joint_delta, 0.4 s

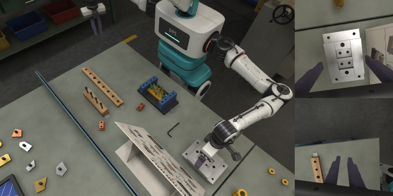R joints 98 90 -75 115 100 -110 -48, 331 -441 194, 1 0 -100, -97 26 -1, 22. L joints 78 82 -75 95 89 -94 -77, 406 498 86, -1 0 -100, 100 0 -1, 128. Torso joints 362. Base. Camera 820 542 983, -39 -42 -82, -74 67 1

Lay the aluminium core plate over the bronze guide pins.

L495501498504495509504500
